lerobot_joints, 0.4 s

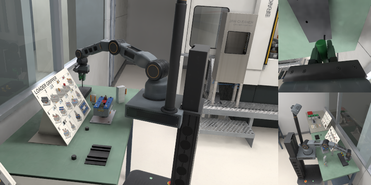R joints 16 67 45 -1 65 -120, 669 -174 960, 3 -3 -100, 97 25 2, 17. Torso joints 591. Base. Camera -263 1348 1516, 28 -89 -34, -94 -32 6
{"j1.pos": 15.7, "j2.pos": 67.2, "j3.pos": 45.3, "j4.pos": -1.1, "j5.pos": 65.5, "j6.pos": -119.6, "grip.pos": 18, "t1.pos": 591.3, "forward.pos": 0.0, "left.pos": 0.0, "turn_left.pos": 0.0}

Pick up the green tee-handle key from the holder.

{"j1.pos": 15.7, "j2.pos": 65.5, "j3.pos": 45.2, "j4.pos": -1.0, "j5.pos": 67.3, "j6.pos": -119.6, "grip.pos": 0, "t1.pos": 591.3, "forward.pos": 0.1, "left.pos": 0.0, "turn_left.pos": 0.0}
